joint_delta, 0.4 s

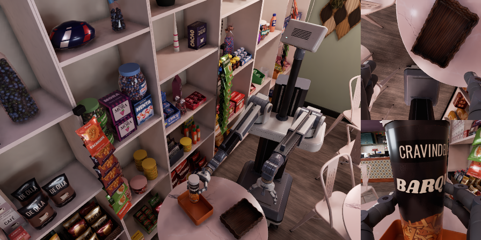R joints 16 66 130 -20 26 109, 776 -335 955, 99 -12 0, -12 -99 0, 57, tips 0 -38 145, 12 37 147, -12 37 147. L joints -11 97 212 0 -97 101, 667 48 1012, 0 0 -100, 0 -100 0, 126, tips 0 75 145, 12 -74 147, -12 -74 147. Torso joints 672. Camera 1549 85 2254, -65 -41 -64, -49 87 -5

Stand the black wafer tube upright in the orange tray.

R500461519524537473485t500518497i500485498m500485498
